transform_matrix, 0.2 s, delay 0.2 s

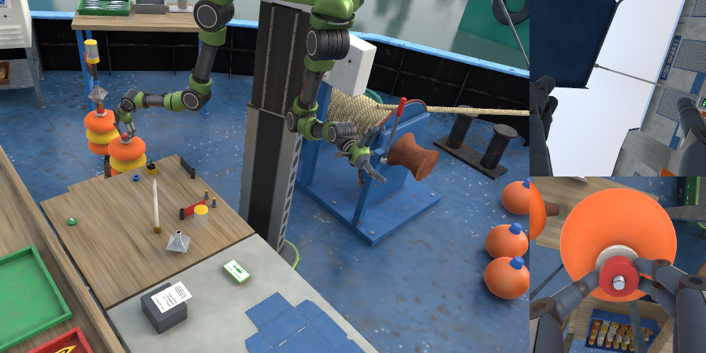R 101 -687 872, 0 1 -100, 9 100 1, 33, tips 0 -26 145, 12 24 146, -12 25 146. L 403 522 1431, 59 55 59, 43 40 -81, 126, tips 0 75 145, 12 -74 147, -12 -74 147. Base. Camera 1544 608 2178, -73 -28 -63, -42 90 10
right matrix: -0.996 0.088 -0.001 0.101 0.088 0.996 0.007 -0.687 0.002 0.007 -1.000 0.872; gripper: 0.033; thumb: 0.000 -0.026 0.145; index: 0.012 0.024 0.146; middle: -0.012 0.025 0.146
left matrix: 0.683 0.427 0.593 0.403 -0.730 0.401 0.553 0.522 -0.002 -0.811 0.586 1.431; gripper: 0.126; thumb: 0.000 0.075 0.145; index: 0.012 -0.074 0.147; middle: -0.012 -0.074 0.147
base: 0.000 0.000 0.000

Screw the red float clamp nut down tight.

right matrix: -0.762 0.648 -0.001 0.100 0.648 0.762 0.008 -0.686 0.006 0.006 -1.000 0.874; gripper: 0.018; thumb: 0.000 -0.012 0.140; index: 0.012 0.012 0.142; middle: -0.012 0.013 0.142
left matrix: 0.683 0.427 0.592 0.402 -0.730 0.400 0.554 0.523 0.000 -0.811 0.586 1.431
